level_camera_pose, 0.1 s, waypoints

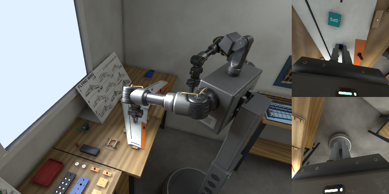R 432 945 1288, 0 100 0, 92 0 39, 12. L -35 1075 1041, 0 100 1, 95 0 -31, 12. Base. Camera 1116, 3 62 78, 100 -4 0
R608736572500600500592500539012 L491769510500600501595500469012 B500500500

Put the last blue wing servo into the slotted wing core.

R608736572500600500593500538012 L491769510500600501595500469020
